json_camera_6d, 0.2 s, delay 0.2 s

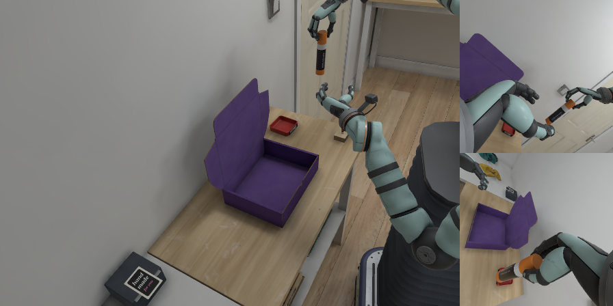R 300 -381 1160, 11 71 69, -96 25 -11, 23, tips 13 21 104, 17 57 106, 3 56 105. L 303 -183 1004, 35 -70 62, 92 13 -38, 55, tips 12 -6 104, 18 -74 105, 4 -73 105. Base. Camera 1723, -12 -73 -67
{"right": {"position": [0.300, -0.381, 1.160], "rotation": [0.250, 0.653, -0.715, -0.962, 0.251, -0.107], "gripper": 0.023, "thumb": [0.013, 0.021, 0.104], "index": [0.017, 0.057, 0.106], "middle": [0.003, 0.056, 0.105]}, "left": {"position": [0.303, -0.183, 1.004], "rotation": [-0.187, -0.703, -0.686, 0.917, 0.125, -0.379], "gripper": 0.055, "thumb": [0.012, -0.006, 0.104], "index": [0.018, -0.074, 0.105], "middle": [0.004, -0.073, 0.105]}, "base": [0.000, 0.000, 0.000]}

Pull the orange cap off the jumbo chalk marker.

{"right": {"position": [0.297, -0.389, 1.185], "rotation": [0.246, 0.636, -0.731, -0.962, 0.250, -0.107], "gripper": 0.008, "thumb": [0.015, 0.039, 0.099], "index": [0.017, 0.044, 0.102], "middle": [0.003, 0.051, 0.103]}, "left": {"position": [0.300, -0.196, 1.025], "rotation": [-0.191, -0.717, -0.670, 0.915, 0.117, -0.386], "gripper": 0.055, "thumb": [0.012, -0.005, 0.104], "index": [0.018, -0.074, 0.105], "middle": [0.004, -0.073, 0.105]}, "base": [0.014, -0.029, -0.025]}
